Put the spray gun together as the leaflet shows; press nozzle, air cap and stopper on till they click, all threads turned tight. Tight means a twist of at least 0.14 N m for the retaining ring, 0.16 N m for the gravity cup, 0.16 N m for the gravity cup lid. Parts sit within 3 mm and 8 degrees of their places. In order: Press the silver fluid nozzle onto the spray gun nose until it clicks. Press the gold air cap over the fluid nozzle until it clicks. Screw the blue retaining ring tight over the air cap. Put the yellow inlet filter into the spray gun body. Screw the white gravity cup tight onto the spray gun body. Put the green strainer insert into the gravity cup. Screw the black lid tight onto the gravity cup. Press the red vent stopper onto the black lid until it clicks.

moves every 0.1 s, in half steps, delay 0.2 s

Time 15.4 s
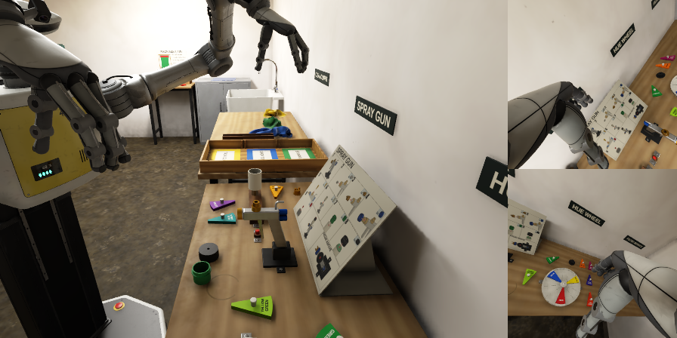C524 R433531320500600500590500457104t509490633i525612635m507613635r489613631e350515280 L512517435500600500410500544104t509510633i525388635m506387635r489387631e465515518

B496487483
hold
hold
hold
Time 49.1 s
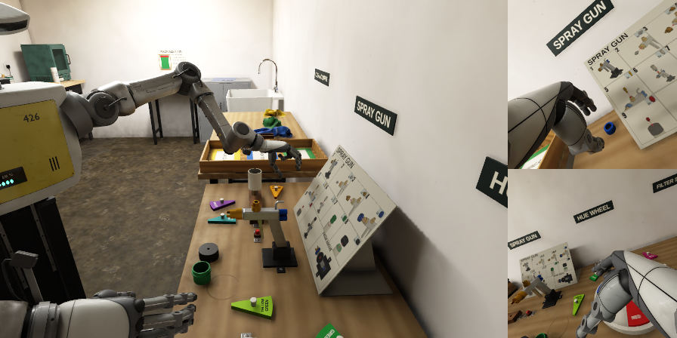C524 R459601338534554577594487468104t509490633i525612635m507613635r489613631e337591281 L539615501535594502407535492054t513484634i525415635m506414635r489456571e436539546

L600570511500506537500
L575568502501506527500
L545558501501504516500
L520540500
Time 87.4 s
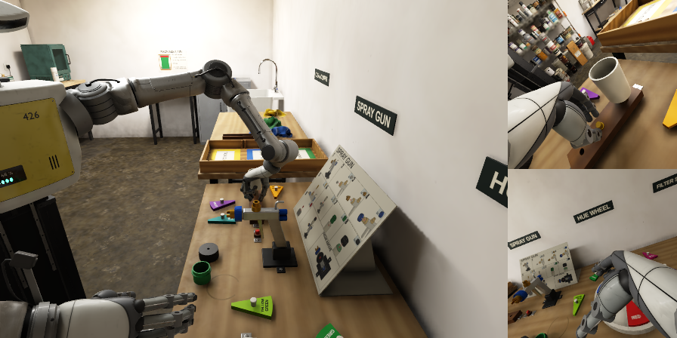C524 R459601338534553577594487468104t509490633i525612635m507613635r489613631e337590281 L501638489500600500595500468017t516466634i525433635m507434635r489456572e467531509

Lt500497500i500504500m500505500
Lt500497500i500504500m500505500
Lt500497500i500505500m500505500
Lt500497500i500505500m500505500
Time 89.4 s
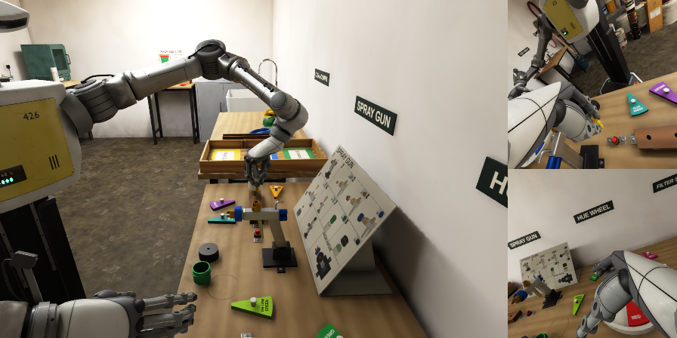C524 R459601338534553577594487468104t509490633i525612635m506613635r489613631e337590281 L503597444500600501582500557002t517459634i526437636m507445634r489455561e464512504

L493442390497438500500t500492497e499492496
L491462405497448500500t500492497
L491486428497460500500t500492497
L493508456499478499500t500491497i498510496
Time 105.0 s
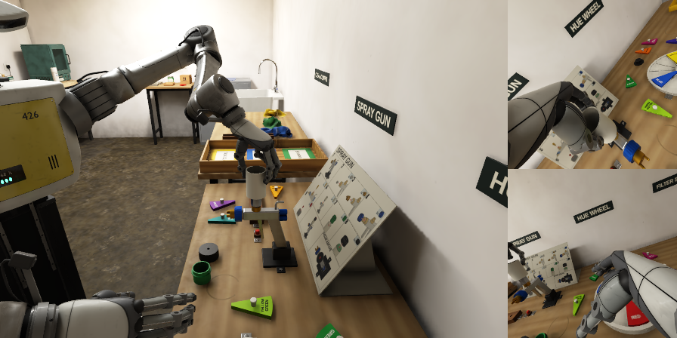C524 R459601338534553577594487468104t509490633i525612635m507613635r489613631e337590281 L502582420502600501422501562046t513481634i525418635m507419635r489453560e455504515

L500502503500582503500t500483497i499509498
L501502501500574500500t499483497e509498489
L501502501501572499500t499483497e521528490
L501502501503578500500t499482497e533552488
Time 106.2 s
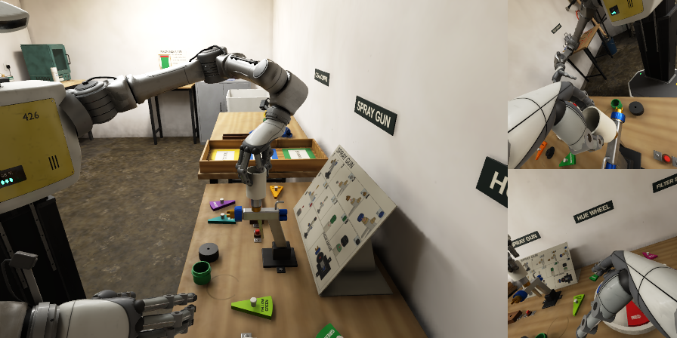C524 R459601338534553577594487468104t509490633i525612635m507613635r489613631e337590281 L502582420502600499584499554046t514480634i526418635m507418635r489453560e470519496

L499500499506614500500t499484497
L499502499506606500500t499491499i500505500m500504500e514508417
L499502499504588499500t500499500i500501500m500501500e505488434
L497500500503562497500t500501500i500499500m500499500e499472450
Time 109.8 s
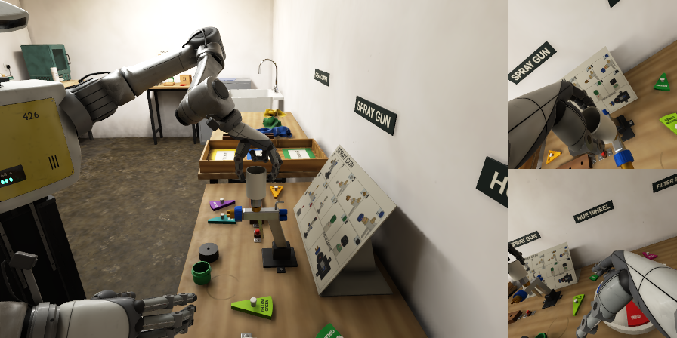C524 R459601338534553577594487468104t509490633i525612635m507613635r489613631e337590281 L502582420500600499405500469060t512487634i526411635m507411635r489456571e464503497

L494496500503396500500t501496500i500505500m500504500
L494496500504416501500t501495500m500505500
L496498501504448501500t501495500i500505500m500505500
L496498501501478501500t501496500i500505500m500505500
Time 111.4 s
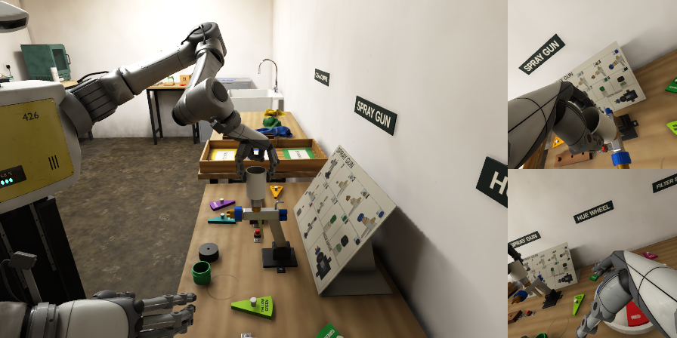C524 R459601338534553577594487468104t509490633i525612635m507613635r489613631e337590281 L502582420500600501400500494047t513481634i525419635m507419635r489456563e462504503

L497500503499612501500t501482497r500499498
L500500503499604501500t501482497
L500500503499592501500t500483497r500498499e483492520
L500500503499584501500t500483497
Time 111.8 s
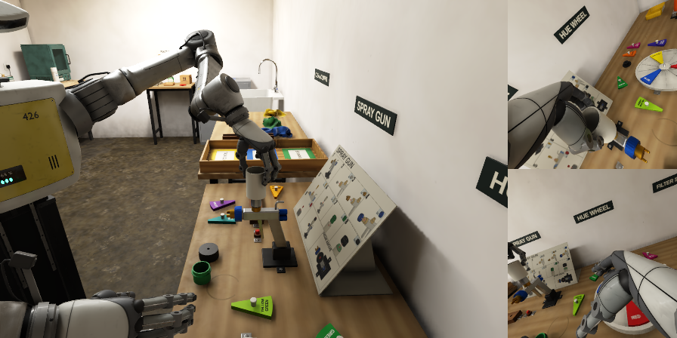C524 R459601338534553577594487468104t509490633i525612635m507613635r489613631e337590281 L502582420500600502425499566047t513481634i526419635m507419635r489454561e454507518

L500500503499578501500t500483497
L500500503500574503500t500483497e519514485
L500500503501576501500t500483497e531544483
L500500503501588501500t500483497e543560472
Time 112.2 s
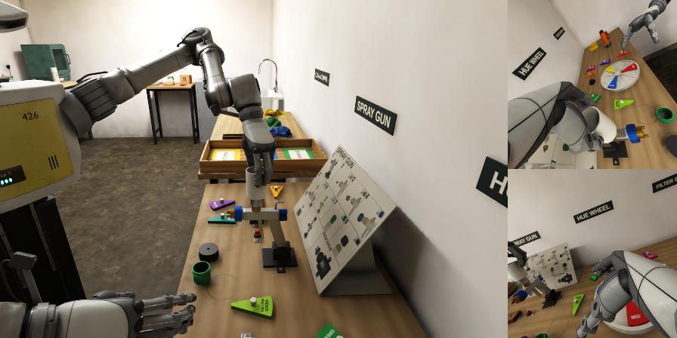C524 R459601338534553577594487468104t509490633i525612635m507613635r489613631e337590281 L502582420501600501473499596047t513481634i526419635m507419635r489453560e454506517

L500500503500600503500t500483497
L500500503501610504500t500484497
L499500501501612504500t500484497e558538410
L500500500501612504500t500485497m499510497
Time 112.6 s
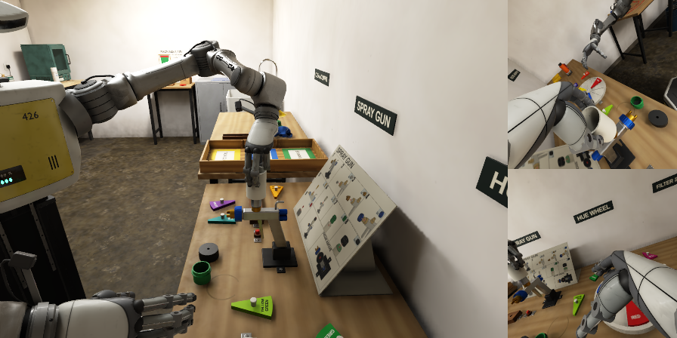C524 R459601338534553577594487468104t509490633i525612635m507613635r489613631e337590281 L502582420502600500540499592047t514480634i526417636m507417635r489453560e463516510

L499498501503612503500t500485497e548530392
L499500501503612500500t500485497
L497498500503612500500t500485497i499510498e528510394
L499498501504612501500t500485497m500510498e520504400
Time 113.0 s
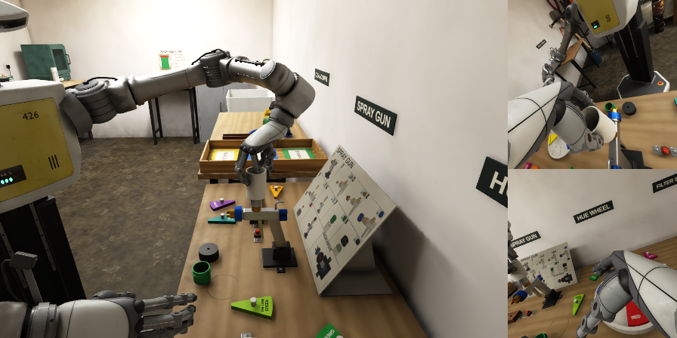C524 R459601338534553577594487468104t509490633i525612635m506613635r489613631e337590281 L502582420501600499594499535047t514480634i526417636m506418635r489453560e472522491

L499498501504610501500t500488498i499507499m500507499e512494410
L499498501503596500500t500496500i500502500m500502500e504476426
L499498501503574500500t500500501i500499500m500499500e496462442
L499498501503542500500t500501500
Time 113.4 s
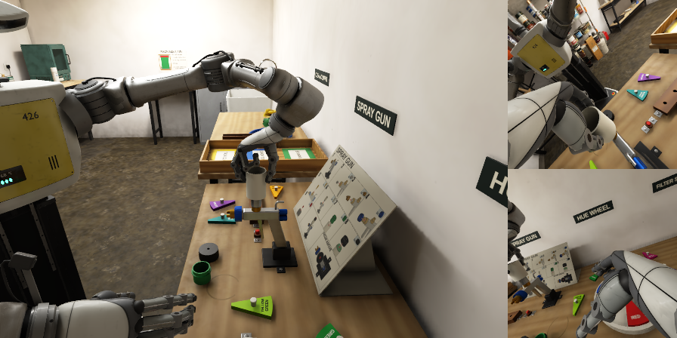C524 R459601338534553577594487468104t509490633i525612635m506613635r489613631e337590281 L502582420500600499592500461047t513481634i526417635m506418635r489453560e474520476

Li500499500m500499500
Lt500500499i500499500m500499500
Lt500503500i500497500m500497500
Lt499505500i500495500m500494500r500501503
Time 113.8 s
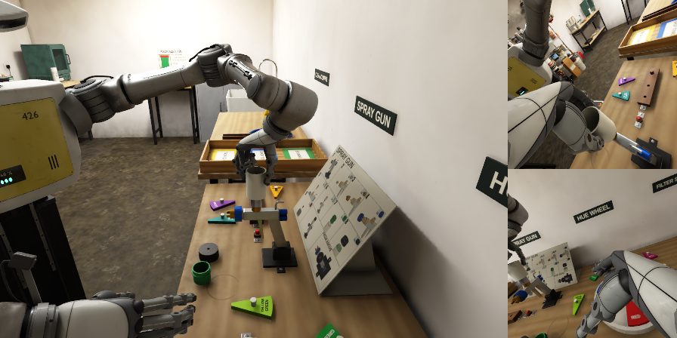C524 R459601338534553577594487468104t509490633i525612635m507613635r489613631e337590281 L502582420500600501583500445051t513482634i526416635m506416635r489453560e474516472

Li500496500r500503506
Lm500498500r500503507
L497498503499482499500r500502507
L497498503499454499500r500501505e499496507
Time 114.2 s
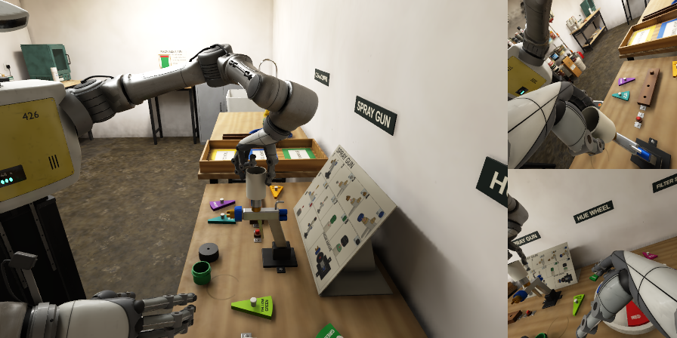C524 R459601338534553577594487468104t509490633i525612635m506613635r489613631e337590281 L502582420500600501583500445060t512487634i526411635m506410635r489456566e474516472

L497498503499422499500
L499498501499398499500r500500502e494496545
L499498504497384500500
L497498503497378500500e479484585
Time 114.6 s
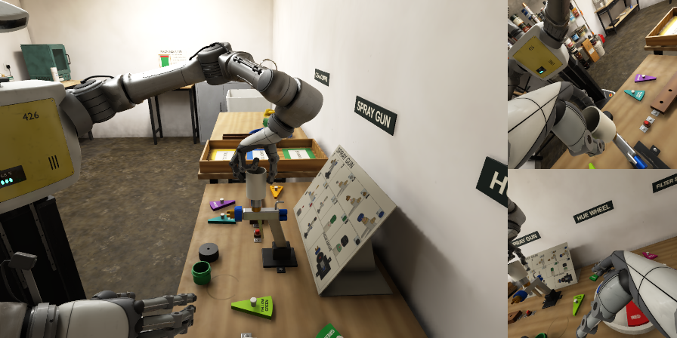C524 R459601338534553577594487468104t509490633i525612635m507613635r489613631e337590281 L502583420501600501600499502060t512487634i526411635m506411635r489457571e473515478

L497496503497378500500
L496494501497378500500e461472597
L496496501496378499500
L497498500496378499500e447460583
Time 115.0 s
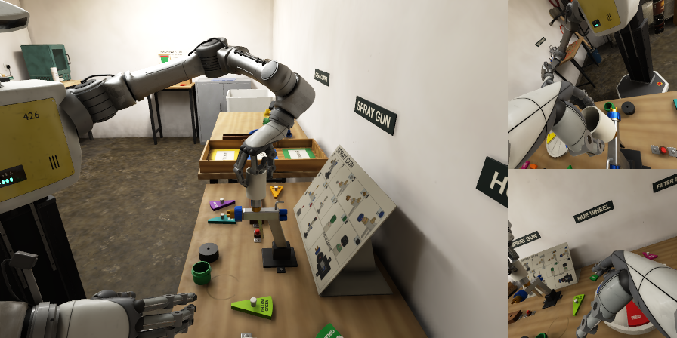C524 R459601338534553577594487468104t509490633i525612635m506613635r489613631e337590281 L502583420501600502571498571060t512487634i526411635m506411635r489457571e467510498

L496498501496390499500
L497496500496406499500e457452536
L497496500497420497500
L496498499497428497500
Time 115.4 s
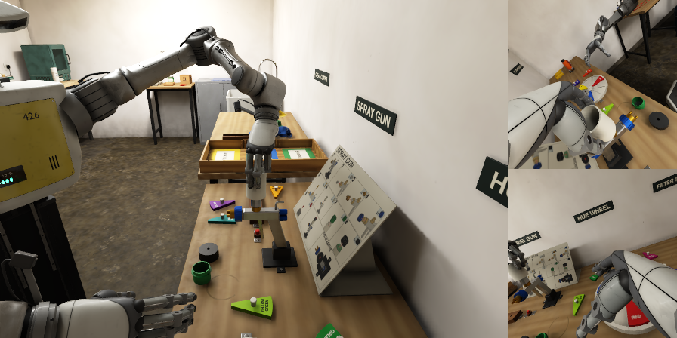C524 R459601338534553577594487468104t509490633i525612635m506613635r489613631e337590281 L502583420500600501500499600060t512487634i526411635m506411635r489457571e456501511

L494498500499436499500e476452490
L493496499499442499500e490488504
L493498499499444499500e503528523
L494500500499440499500e514554528
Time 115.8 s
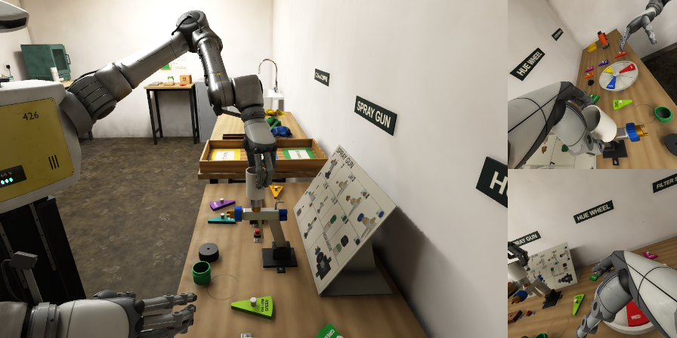C524 R459601338534553577594487468104t509490633i525612635m506613635r489613631e337590281 L502582420500600501454499589060t512487634i526411635m506411635r489457571e451493512

L499500501499418499500e522552512
L500498500499396499500
L499496496497384497500
L496496496499380499500e541476401
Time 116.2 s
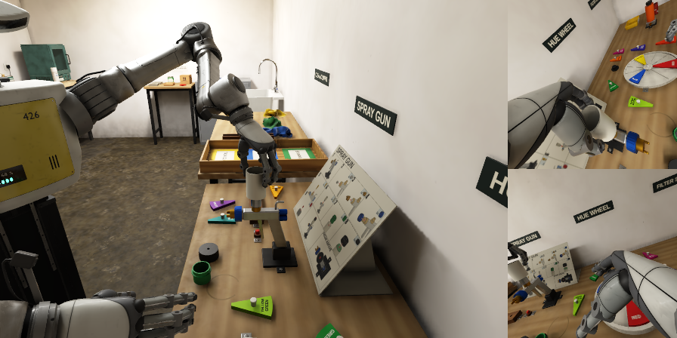C524 R459601338534554577594487468104t509490633i525612635m507613635r489613631e337590281 L502583421499600500413499550060t512487634i526411635m506411635r489457571e454502514

L497496497501378499500
L496496499503378500500e534464366
L497498500503378500500
L497498500503382500500t500498500i500502500m501502500e518480373
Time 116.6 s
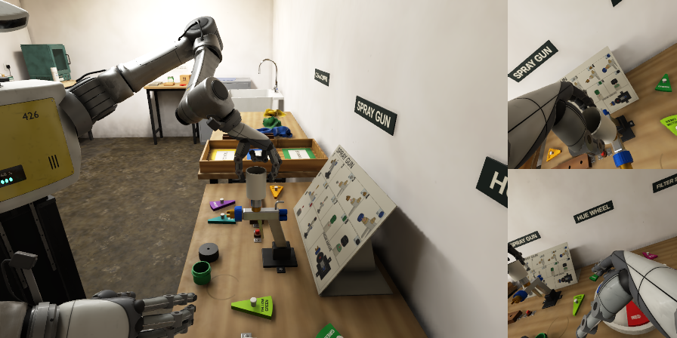C524 R459601338534553577594487468104t509490633i525612635m507613635r489613631e337590281 L502582420500600498410500456060t512487634i526411635m506411635r489457571e462496494

L494498500503398500500t501495500i500505500m501505500
L494496500501420501500
L496498501501454501500t501496500i500505500m500505500
L497500503501482501500t501496500i500505500m500505500
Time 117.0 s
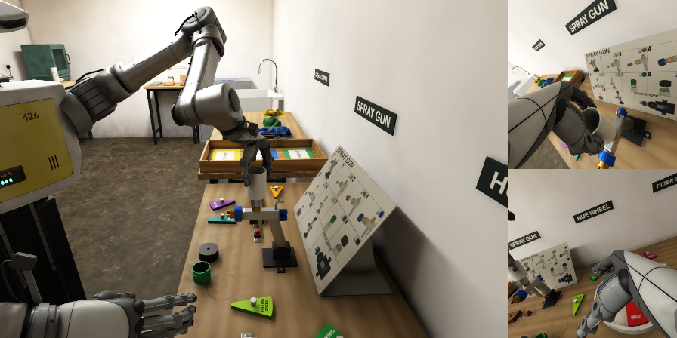C524 R459601338534553577594487468104t509490633i525612635m506613635r489613631e337590281 L502582420501600499452500412053t513484634i526415635m507415635r489457571e464494475

Li500502500m500501500
Lt500490499i499503500m499504499r500500497
L497498500501504501500t501483497i499506499m499507498
L499498501500526500500t501483497r500500497
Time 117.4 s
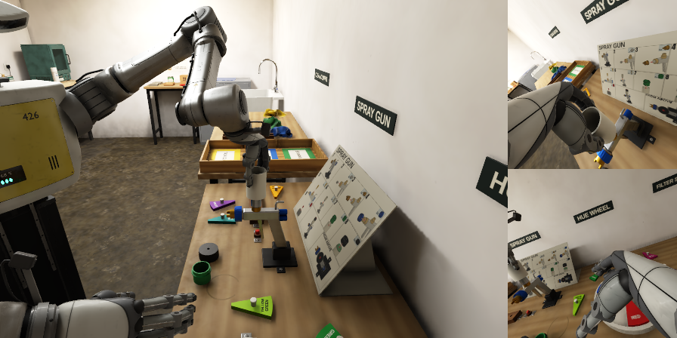C524 R459601338534553577594487468104t509490633i525612635m506613635r489613631e337590281 L502582420501600500459500409049t513482634i526418636m507417635r489457570e465494473

L499498501500554500500t501482497i499510498m500510498r500500497
L499498504500582500500t501483497r500500497e492502561
L499498504500602500500t501483497r500500497
L497498503500610500500t501482497r500500497e485516602
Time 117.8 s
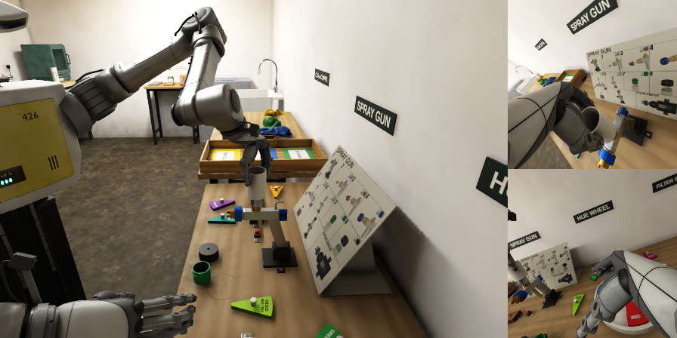C524 R459601338534553577594487468104t509490633i525612635m507613635r489613631e337590281 L502582420500600500431500428047t513481634i526419635m506418635r489456566e464494480

L497498503500612500500t501482497r500499497
L497498503499612499500t501482497r500499497e473530610
L499498504497612500500t500482497
L499500504499612501500t500482497i499508499r500499498
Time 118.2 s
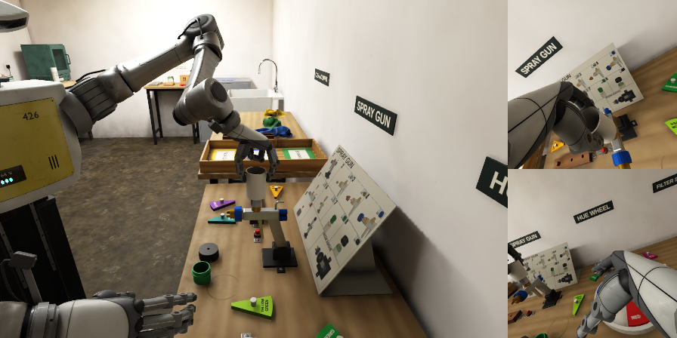C524 R459601338534553577594487468104t509490633i525612635m506613635r489613631e337590281 L502582420501600501400501499047t513481634i526419635m507418635r489456563e460498502

L500500503499610501500t500482497e470518566
L499498501497596500500t500482497i499509499r500499499
L499500501497582500500t500482497r499498499
L500500503499576501500t500483497
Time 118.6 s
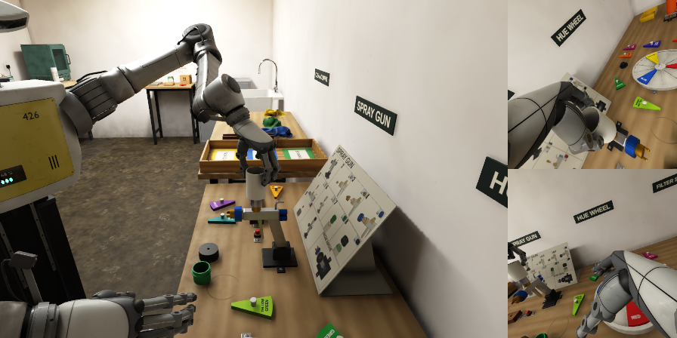C524 R459601338534553577594487468104t509490633i525612635m507613635r489613631e337590281 L501582420501600501432500573047t513481634i526418635m507418635r489454561e453502516

L500498503500572500500t500483497e506494486
L501500501500568500500t500483497e518522490
L500500503501566501500t500483497e528546492
L500500503501578501500t500482497e538562485
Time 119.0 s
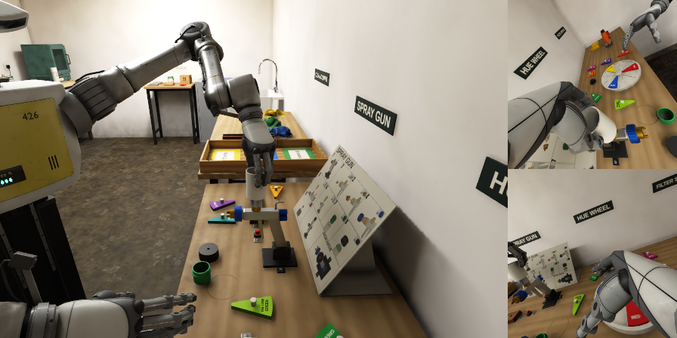C524 R459601338534553577594487468104t509490633i525612635m506613635r489613631e337590281 L502582420502600500471500596047t513481634i526418635m507418635r488453560e453502516

L499500501500594503500t499483497
L499498501500606503500t499483497
L497498500501610504500t499483497
L497498500503612503500t499483497e556536403
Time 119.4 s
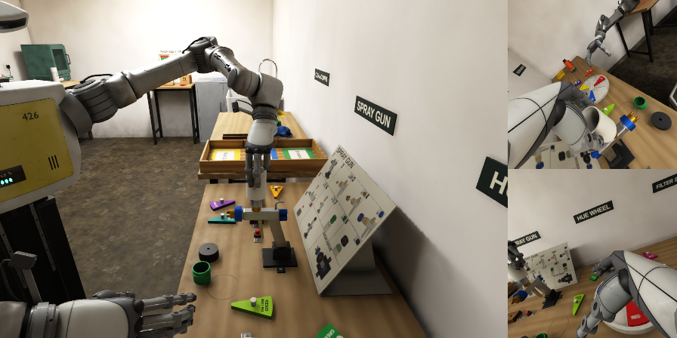C524 R459601338534553577594487468104t509490633i525612635m507613635r489613631e337590281 L502583420502600500533499594047t513480634i526418636m507417636r488453560e461513511

L497498500503612503500t499483497m500510497
L497498500501612501500t499483497e544524390
L497500500503612500500t499483497
L497498500503612500500t499483497e525510397
